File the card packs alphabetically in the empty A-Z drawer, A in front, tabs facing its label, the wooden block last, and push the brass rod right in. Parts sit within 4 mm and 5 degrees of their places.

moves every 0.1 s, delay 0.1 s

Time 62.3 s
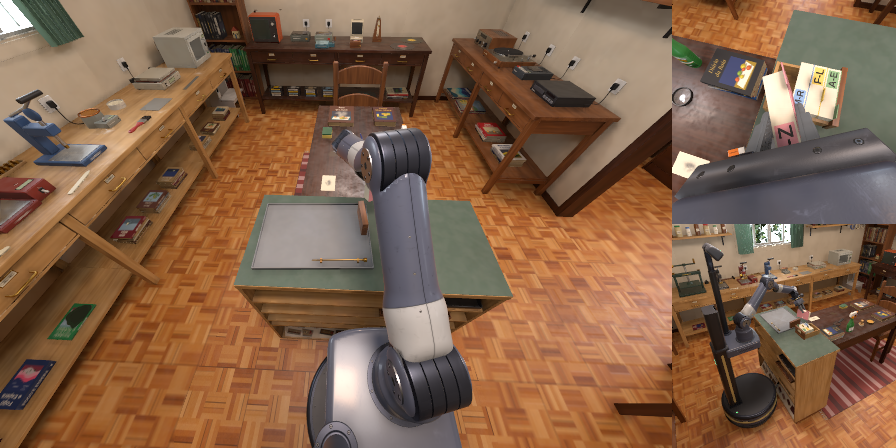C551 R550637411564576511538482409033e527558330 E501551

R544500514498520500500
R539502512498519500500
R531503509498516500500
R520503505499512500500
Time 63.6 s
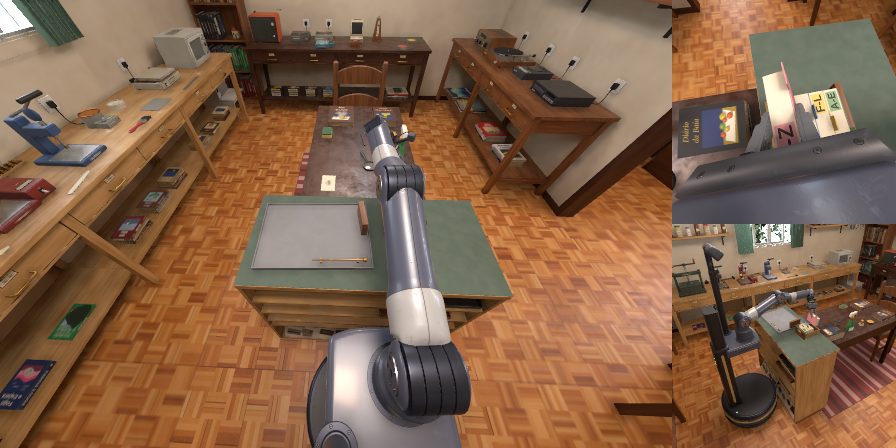C551 R572641418563576482500477403033e537584345 E501551

R500518498
R500519499
R500516499
R500514499
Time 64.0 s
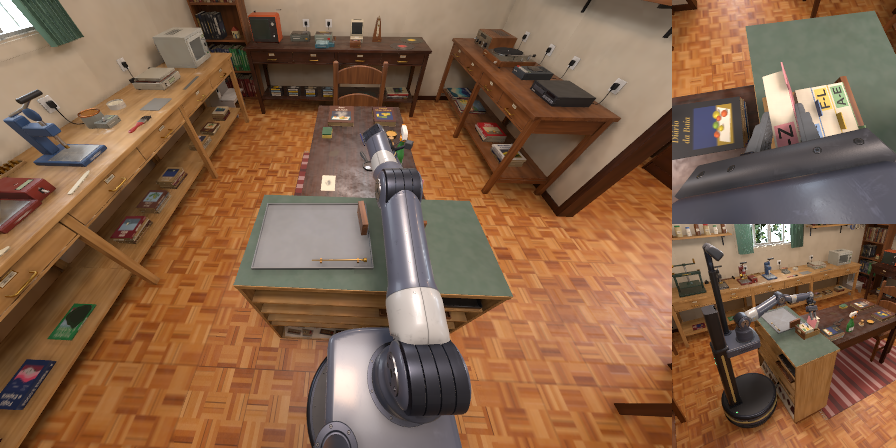C551 R571649418563576481500476403033e537587346 E501551

R500510499
R502507499
R503506498
R501506498500500499500
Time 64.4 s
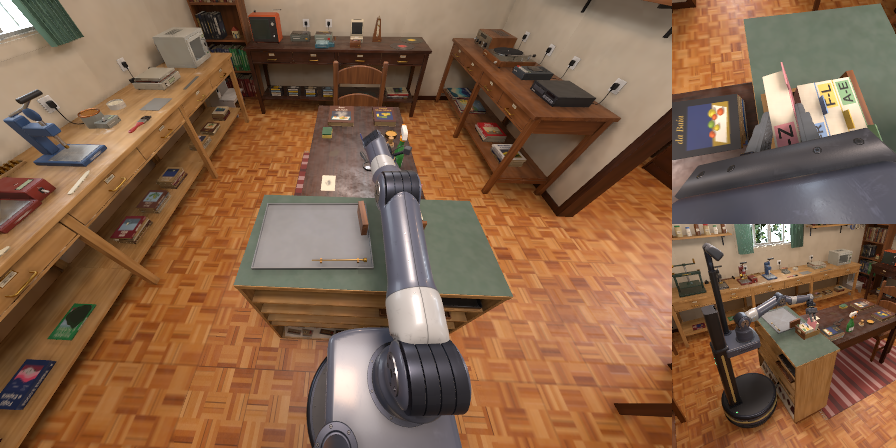C551 R572654418562576481500476403033e537589346 E501551

R499507499500500496500
R498511499500500495500
R498514499500500495500
R498515499
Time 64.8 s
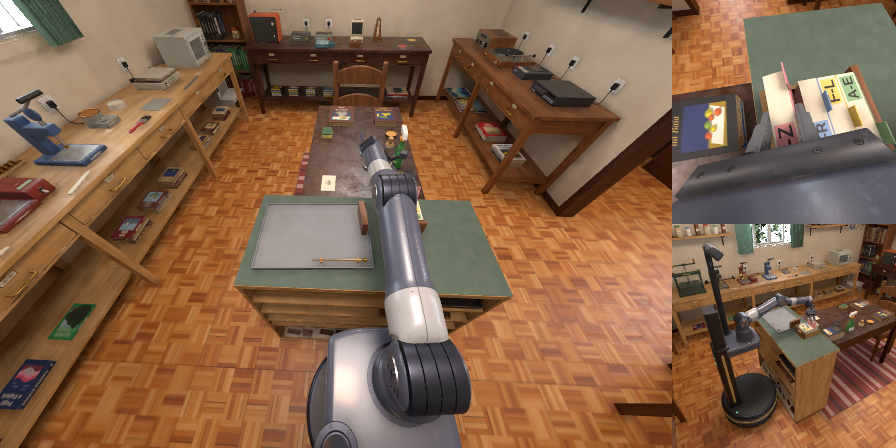C551 R571659418567572481499476403033e535593347 E501551

R499514498
R500510497
R500506497
R500502497
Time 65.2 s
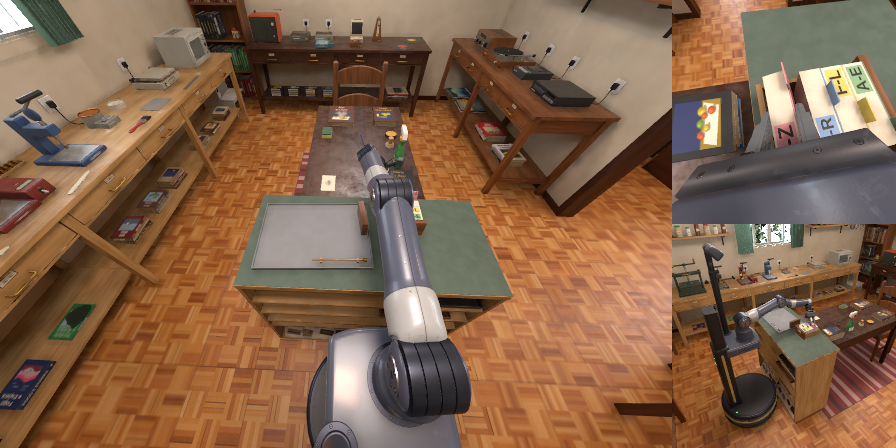C551 R571664417568571481499476403033e535596347 E501551

R500500497
hold
hold
R501499499500500499500
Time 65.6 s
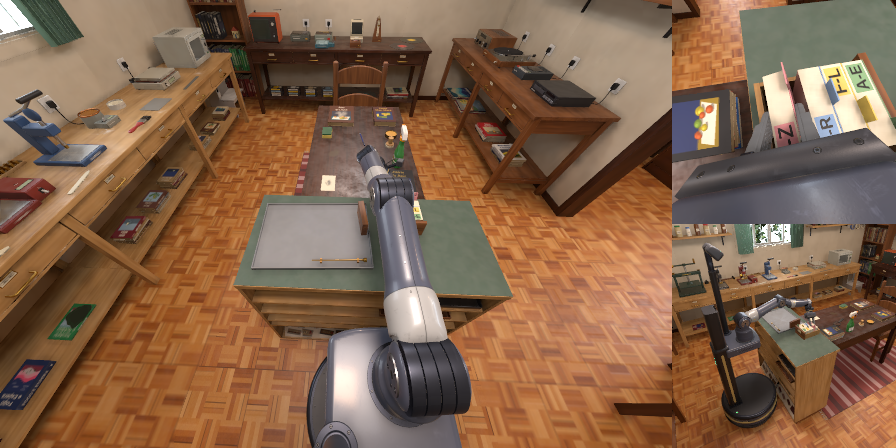C551 R570664417568571481499476403033e535595347 E501551

hold
hold
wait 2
R500499498
hold
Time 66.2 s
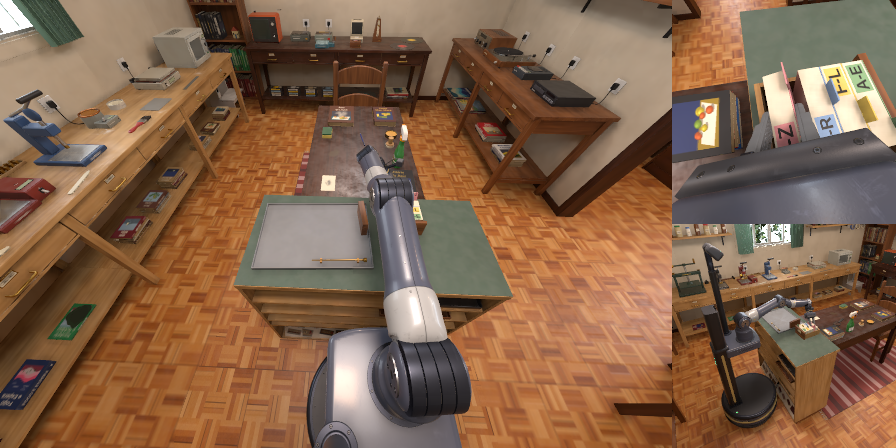C551 R571664417568571481498476403033e535595347 E501551

hold
hold
R500500499500500500510
R500500499500500500504
hold
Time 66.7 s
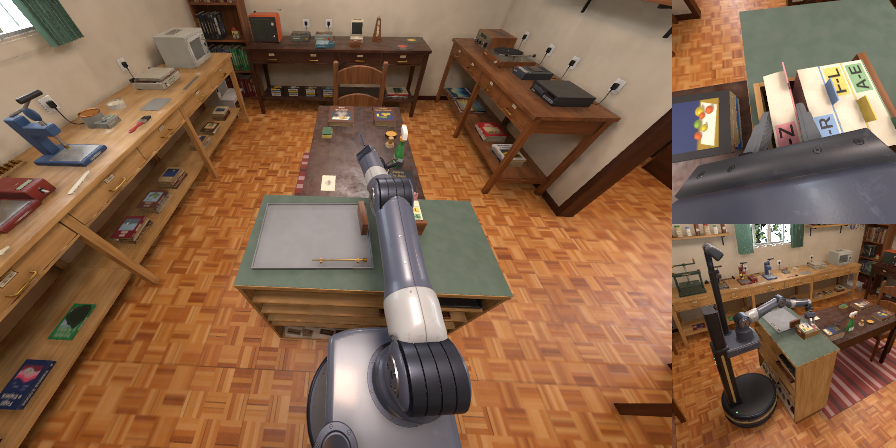C551 R570665417568571481498476403039e534595347 E501551

hold
R501497499
R501492498
R501485496
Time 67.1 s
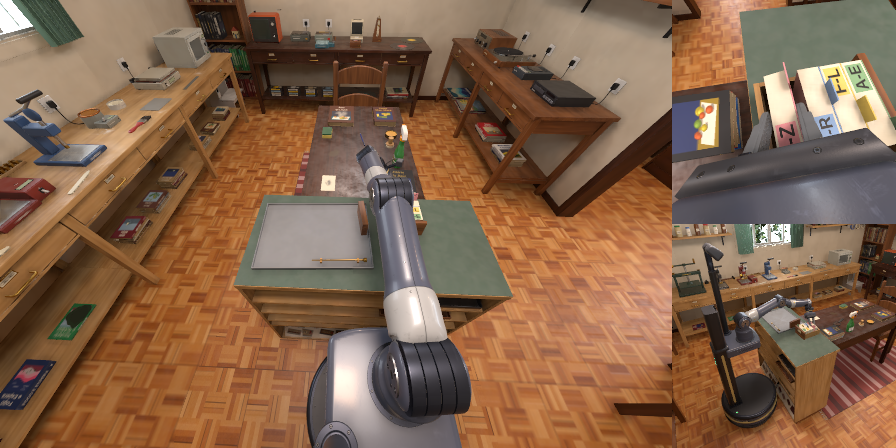C551 R571663417568571481498476403037e534594347 E501551

R501478494
R499468492500498501500
R496460492501495503500
R490464493501489506503
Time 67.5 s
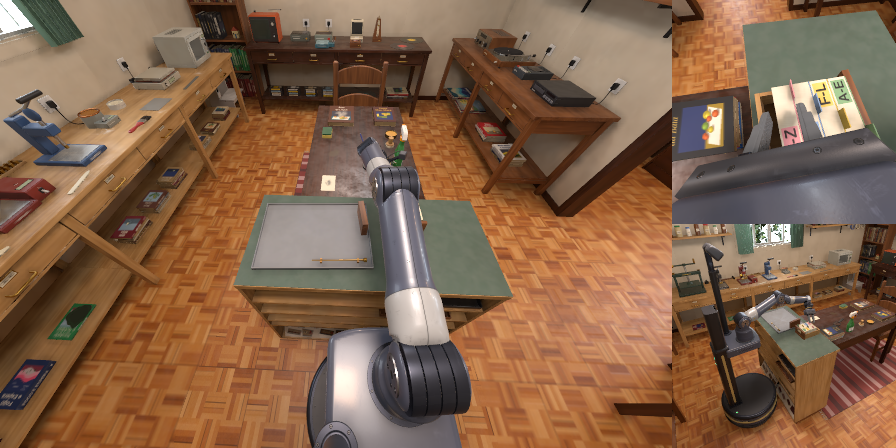C551 R570650414567572484503477403037e534580343 E501551

R483478493501481509500
R478490492501477511500
R476496491500476513500
R476499490499475513500
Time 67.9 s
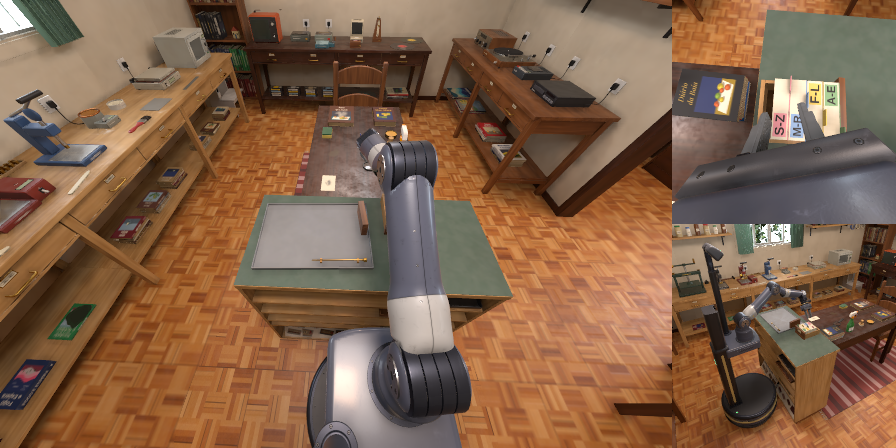C551 R561644411557582505537480409040e534559332 E501551

R477500490498475513500
R476499489497475513500
R476499488495475512500
R476499488494476511500
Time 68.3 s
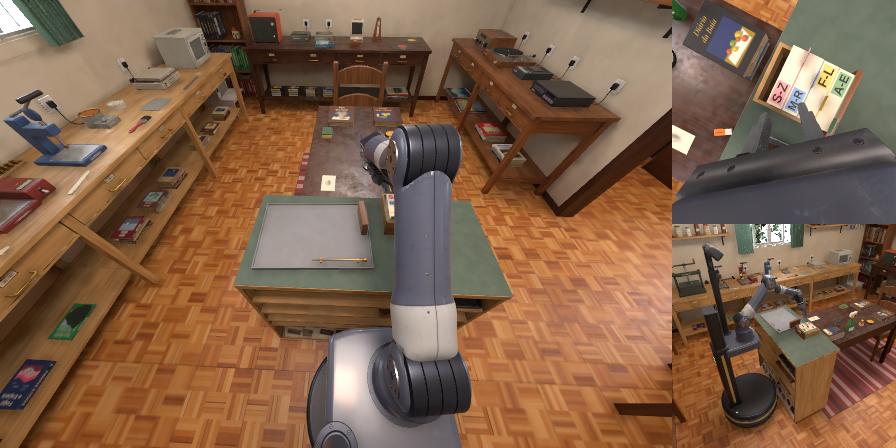C551 R550645407535592519571487431040e535548322 E501551

R476499488493476510500
R476499486492475510500
R475500485491475509500
R475501485490476508500
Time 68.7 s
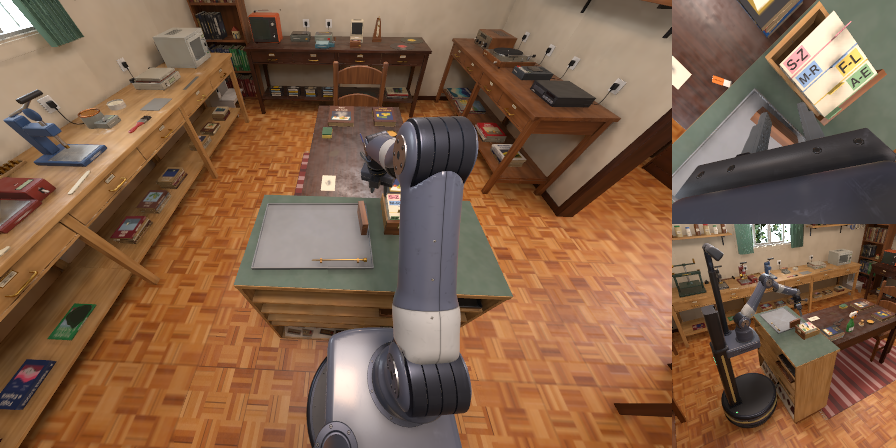C551 R539645401514598516593493464040e535544318 E501551

R476503485490476507500
R479509486490476506500
R483517487490478504500
R488520490492484502500
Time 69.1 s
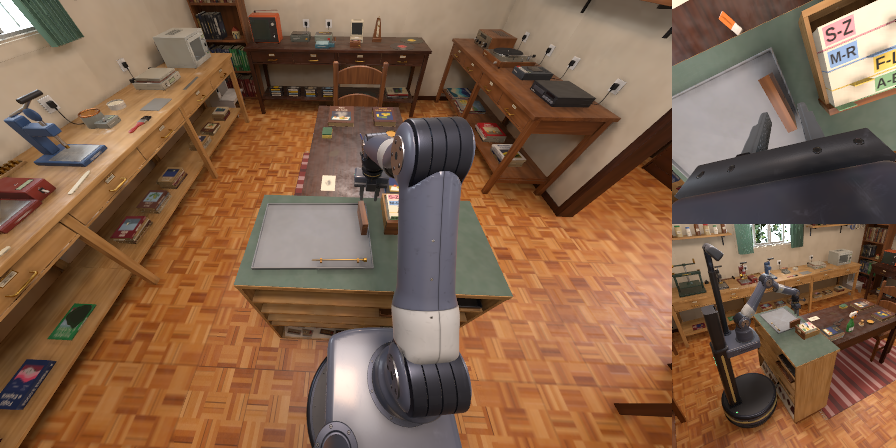C551 R529649395502600503600498500040e534546321 E501551

R495516495496491501500
R499510498498496501500
hold
hold
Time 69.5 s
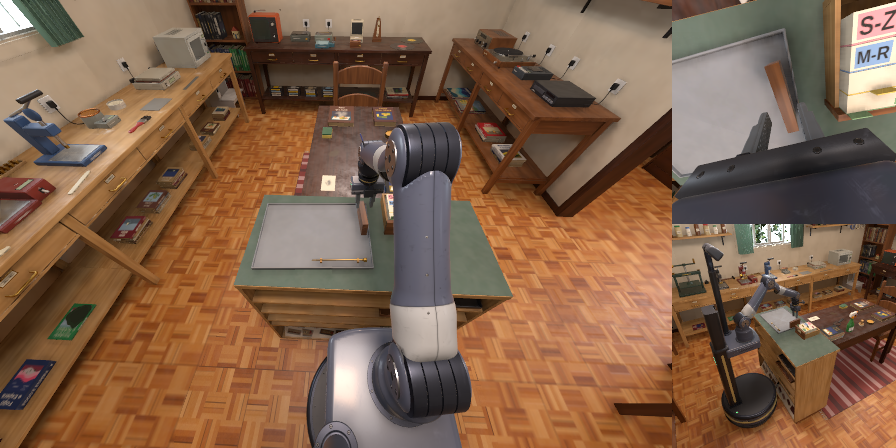C551 R528654394500600499600500508040e534549324 E501551

hold
hold
R501506499
R501514499
R501520499
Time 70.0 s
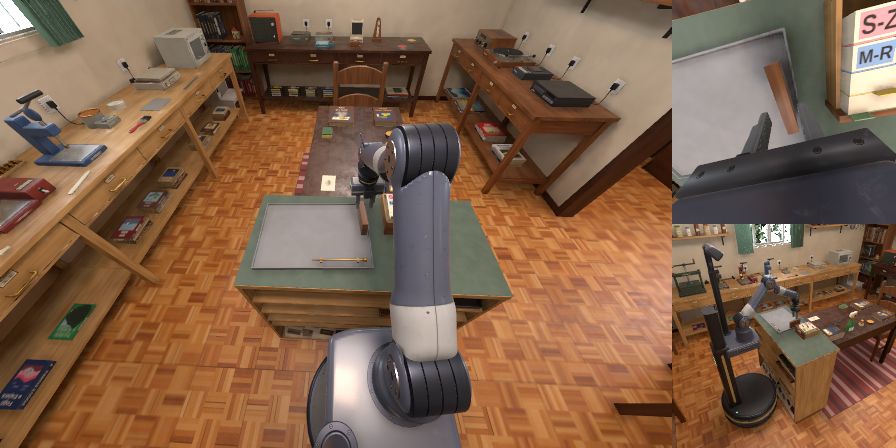C551 R528657394500600499600500508040e534550325 E501551

R500521499
R500515499
R500508499
R501502499
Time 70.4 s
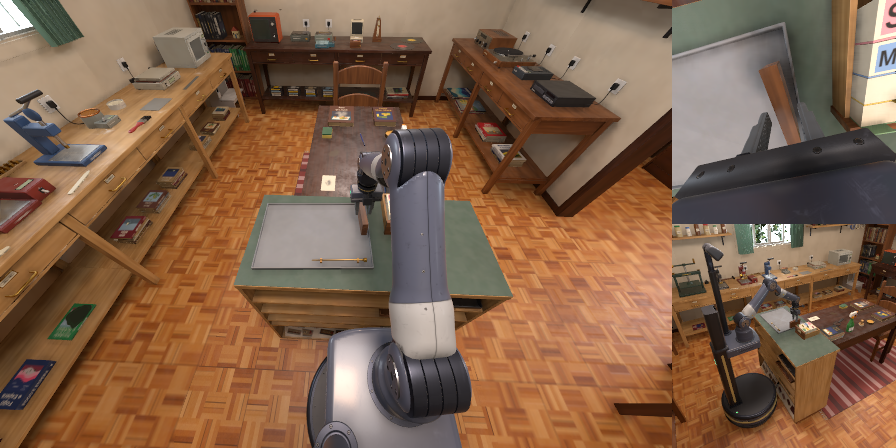C551 R528664394500600499600500508040e533553328 E501551

hold
hold
R500499499500500500473
hold
hold
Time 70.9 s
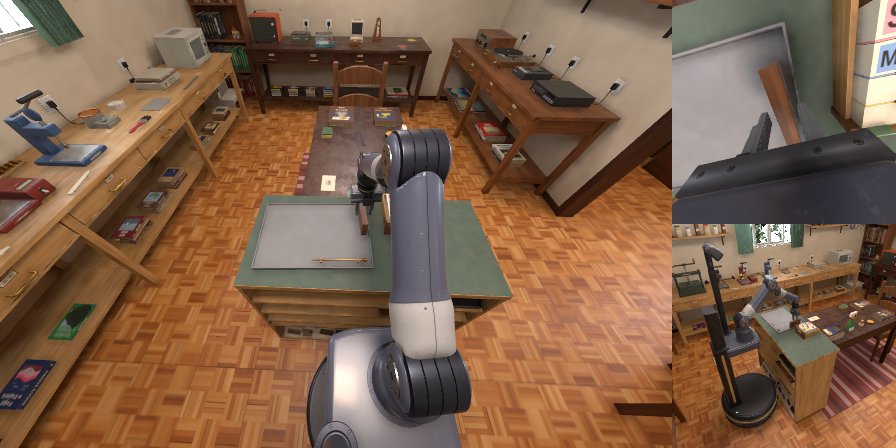C551 R528665394500600499600500508033e533553328 E501551

R501499499
hold
hold
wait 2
R501492499
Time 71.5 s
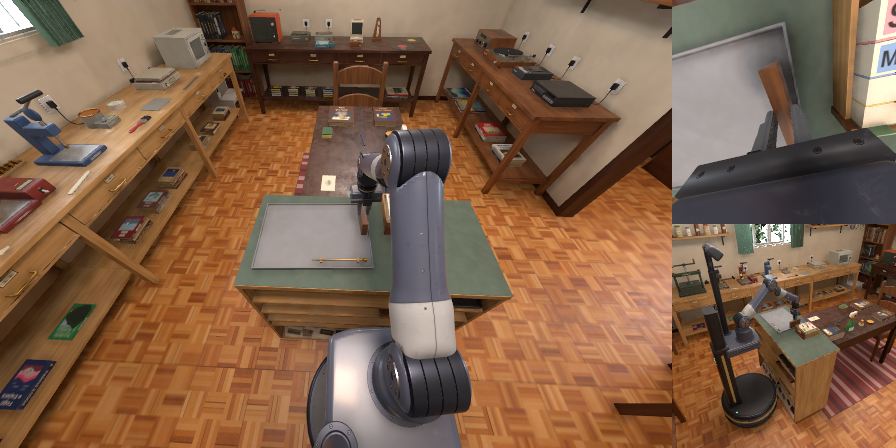C551 R528665394500600499600500508021e533553328 E501551

R501483499
R502467500500503500500
R505453502500506500500
R511448505499512500500
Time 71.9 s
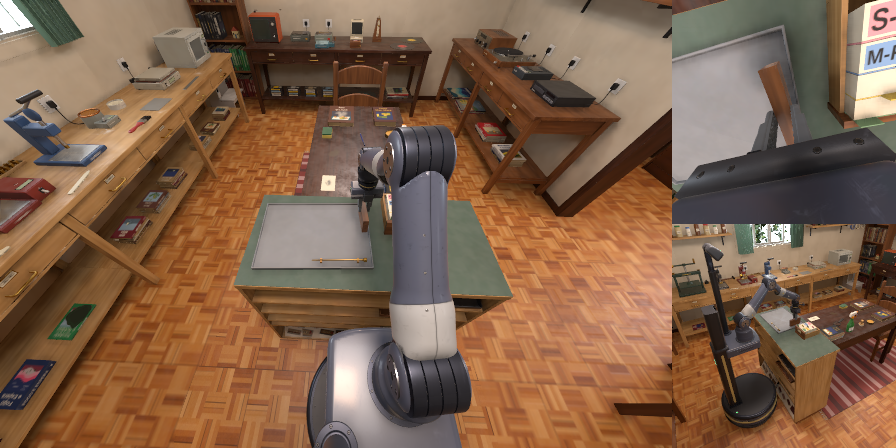C551 R528654394500600499600500505021e534548323 E501551

R516454508499518500500
R520469512499522501500
R523482514499525501500
R524493514499527500500
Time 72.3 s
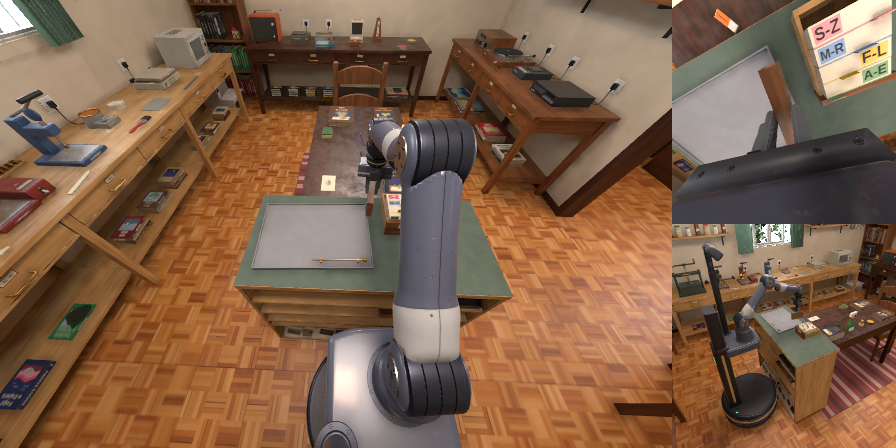C551 R536637399499600497597500476021e539547322 E501551

R525497514499528500500
R525499514499527501500
R525500515499526501500
R525499515500526501500
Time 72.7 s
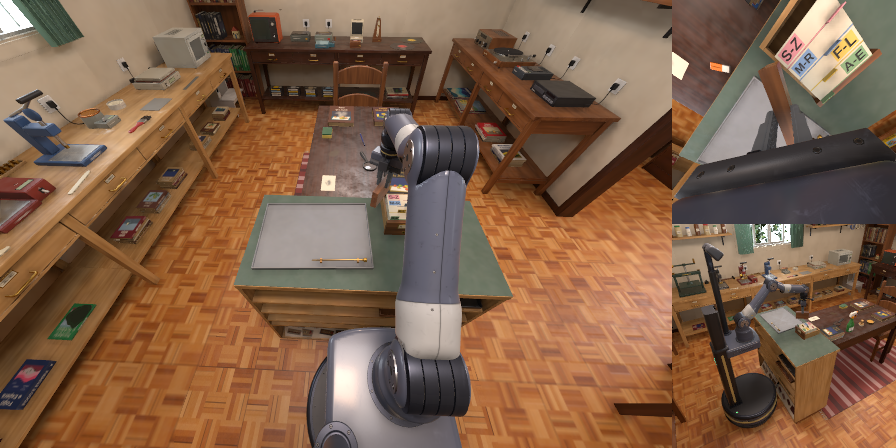C551 R546637406497600496579500438021e544554328 E501551

R524499515500527501500
R525499515500527501500
R526500516499527501500
R526499515499527501500
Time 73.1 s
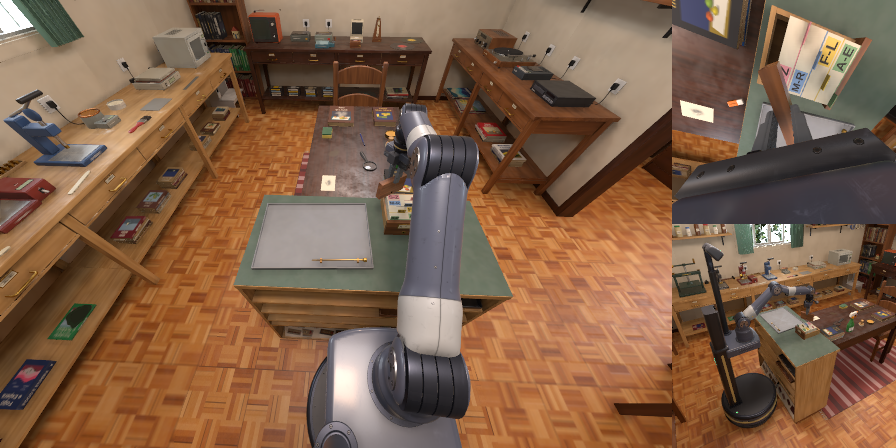C551 R557637413494600497547500412021e550562333 E501551

R525500515500526501500
R521502514501524501500
R518504511500521501500
R511504506500514500500
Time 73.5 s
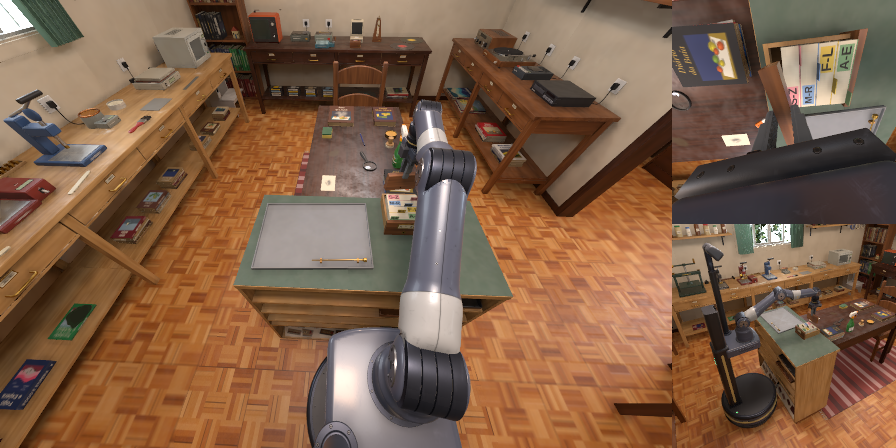C551 R567638420492600499510499400021e556572338 E501551

R506504502500508500500
R502501501501504500500
hold
hold
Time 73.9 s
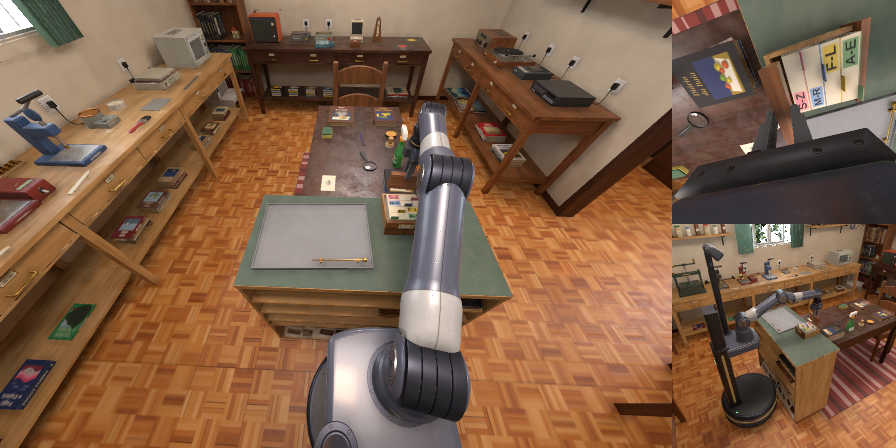C551 R570639422492600500498500400021e557573339 E501551

hold
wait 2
R499499498
hold
hold
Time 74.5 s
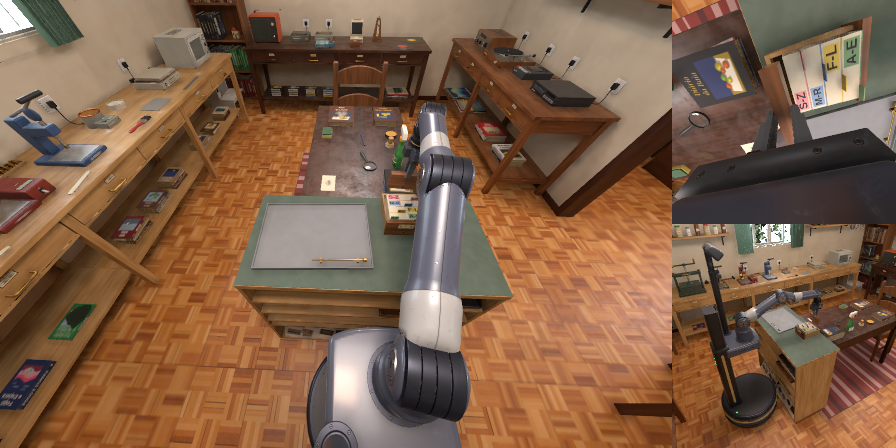C551 R569639421492600500498500400021e556573339 E501551

R500499499
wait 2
R500503499
R500509499
R500515499
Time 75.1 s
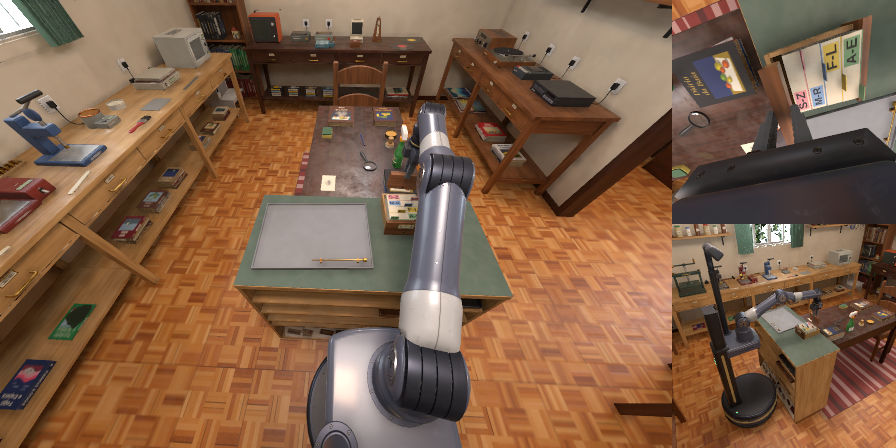C551 R569641422492600500498500400021e556573339 E501551

R501517498
R501517497
R500515496
R500513497
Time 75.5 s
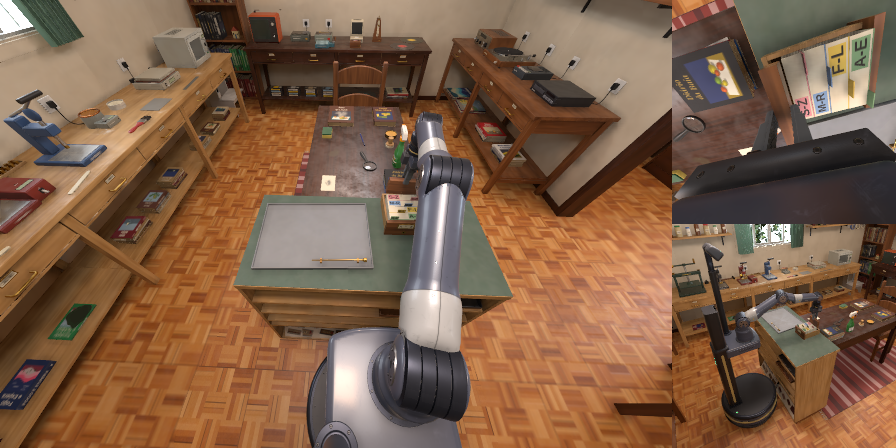C551 R570649421492600500498500400021e557574339 E501551

R500510498
R501508498
R502506499
R501506499500500498500
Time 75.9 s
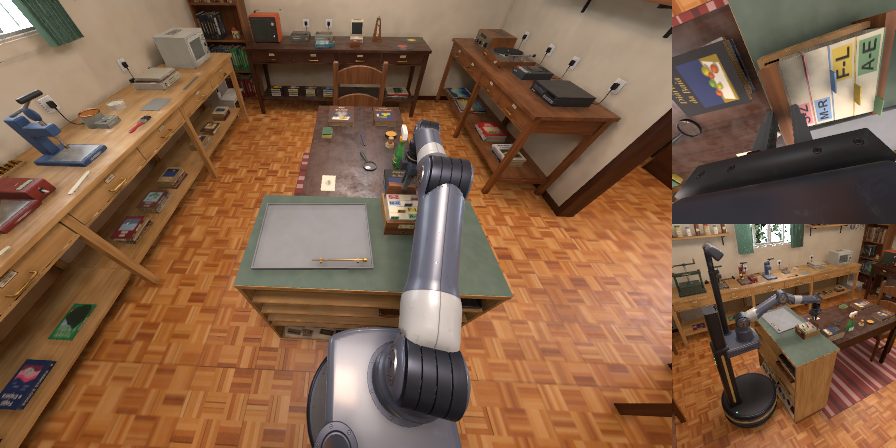C551 R570653420492600500498500400021e557575340 E501551

R499507499500500496500
R497510499500500495500
R497512499500500496500
R498511500500500497500
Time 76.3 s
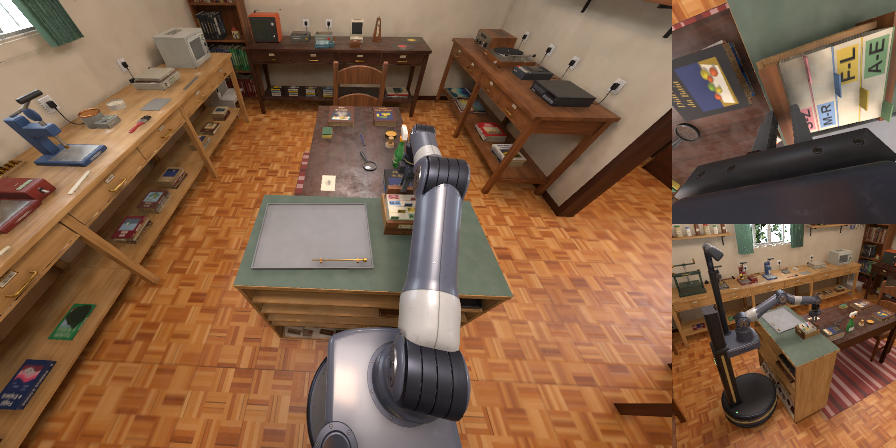C551 R569658420498600500499500400021e555576340 E501551

R499508500
R500504499
R500501499
R500500499
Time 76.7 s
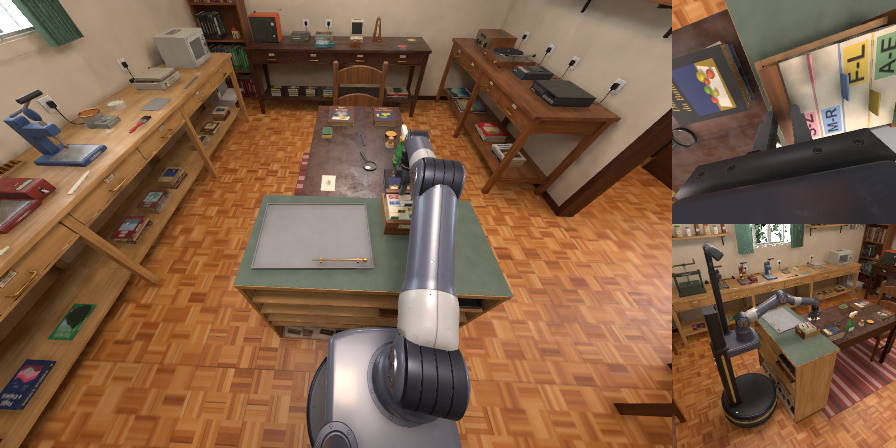C551 R569661420500600500499500400021e554577341 E501551

hold
hold
R500499499500500500510
R500499499500500500504
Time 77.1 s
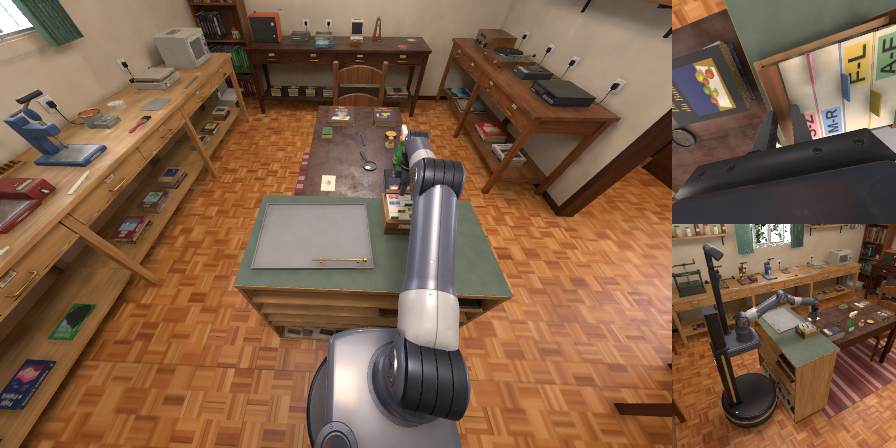C551 R569661421500600500499500400022e554577341 E501551

R500498499
R500494499
R500487497500500500496
R497475490500500502500
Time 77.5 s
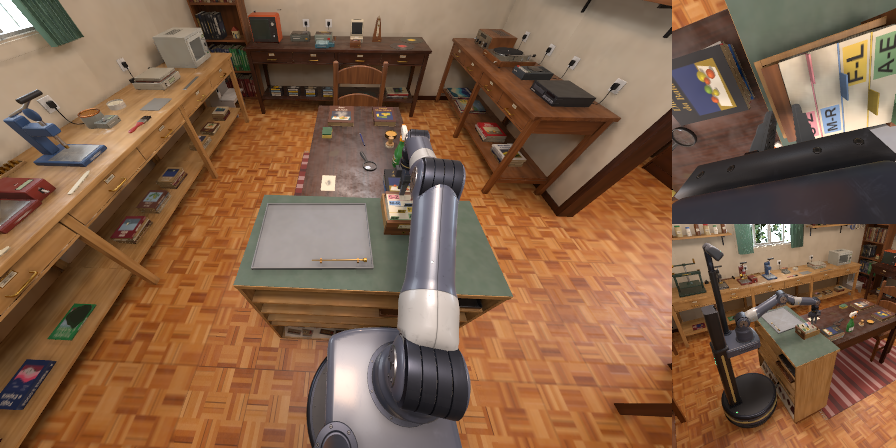C551 R569659420500600500499500400021e554576340 E501551

R493467479500500506500
R487474464500499510500
R481489450500499513500
R478499444500500515500
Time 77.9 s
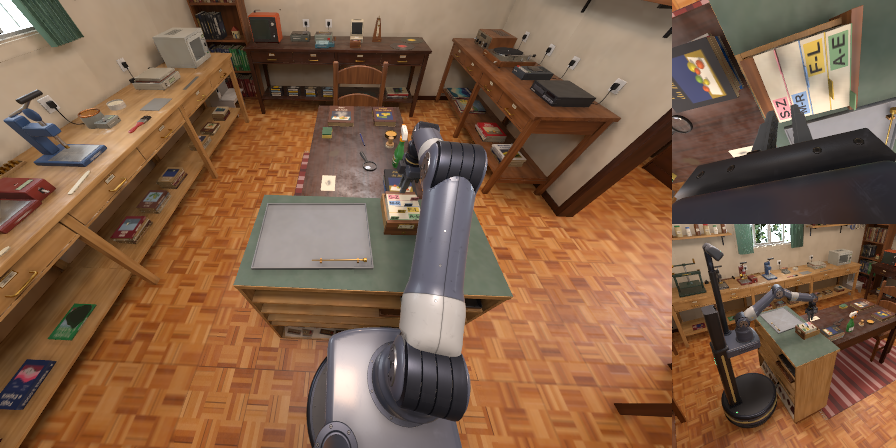C551 R563649406486599500500500400021e555557329 E501551

R478503442500500516500
R478506442500499516500
R479508444499499516500
R479510443499499516500
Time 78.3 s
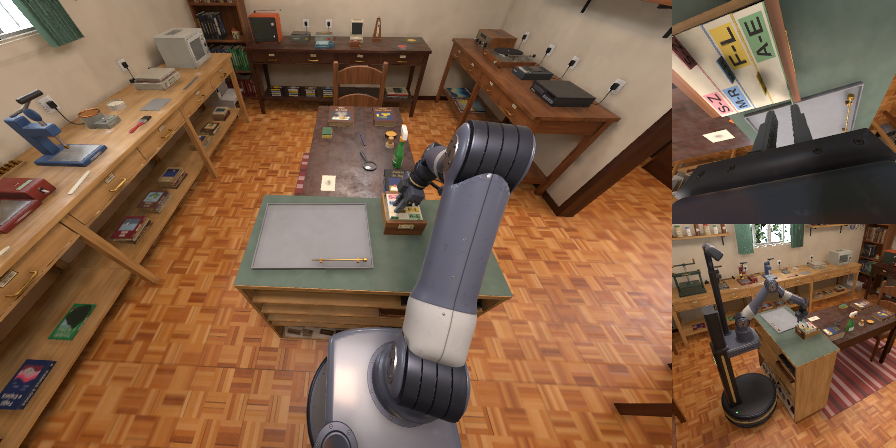C551 R553651381463593500500500400021e556544317 E501551

R479511444500499515500
R478514445500499514500
R477517448499499514500
R478521458499499512500
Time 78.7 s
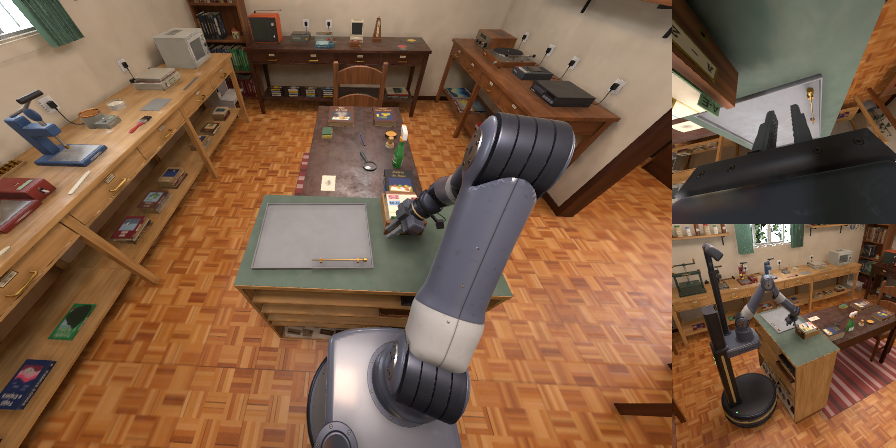C551 R543657358444583500501500400021e559540311 E501551

R479524468499499509500
R484519483499500506500
R490513493500500503500
R496506498
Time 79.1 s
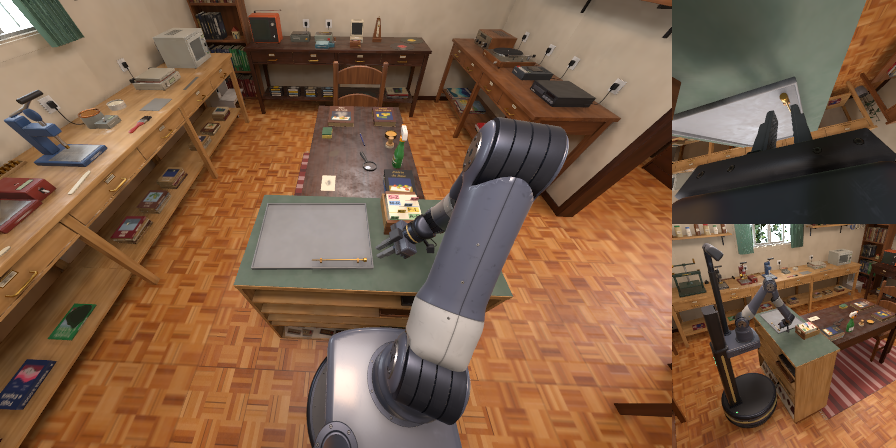C551 R536666349436577499502500400021e561544315 E501551

hold
R501500499
hold
hold
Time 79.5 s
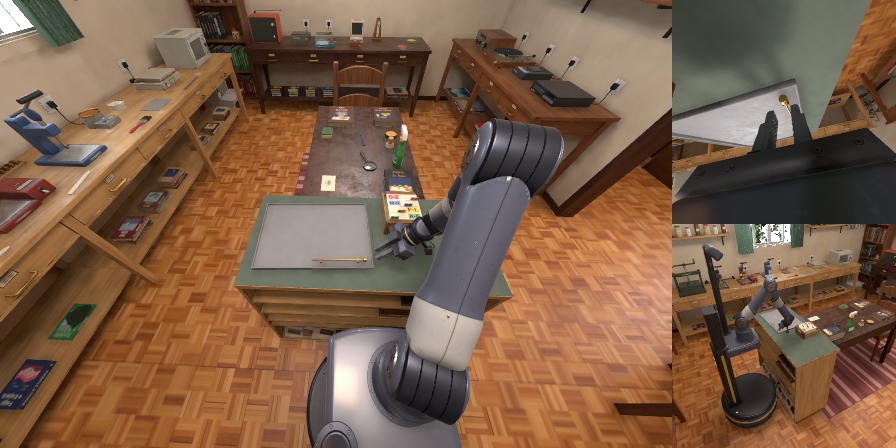C551 R536666349436577499502500400021e561544316 E501551

hold
hold
R500499500
hold
R500500500
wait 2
R496504500
R491509500
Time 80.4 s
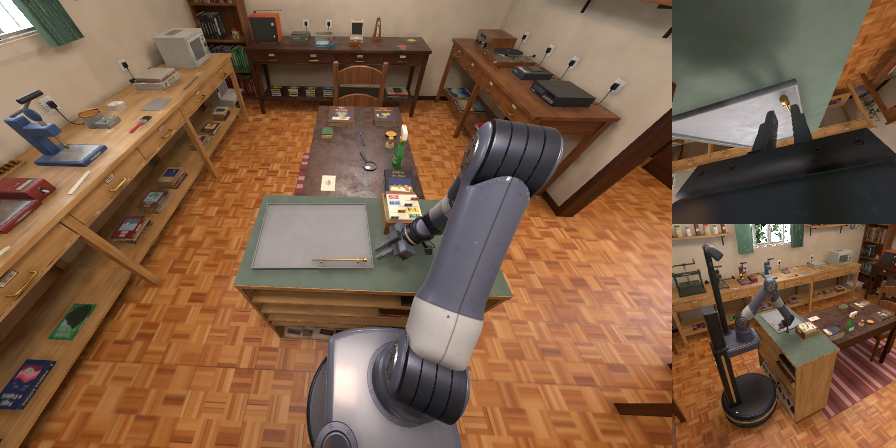C551 R535667349436577499502500400021e560545316 E501551

R487515500
R484519499500500501500
R485518499
R487514499500500500500
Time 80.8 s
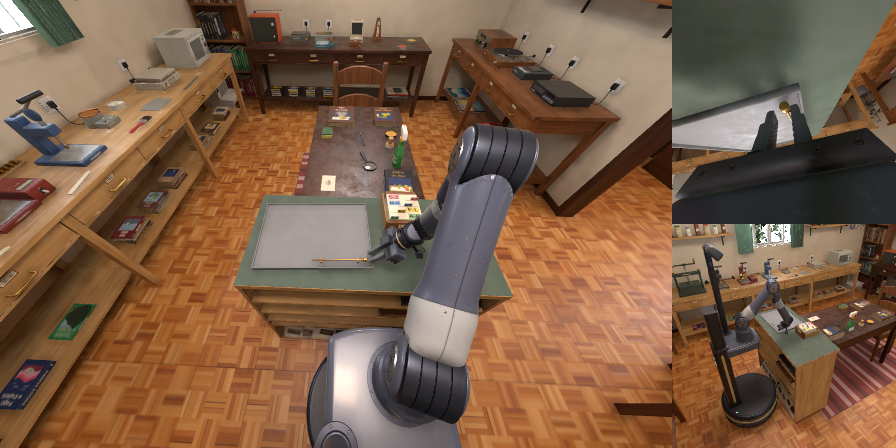C551 R529675349435576499502500400021e558550322 E501551

R492509499
R496505499
hold
hold
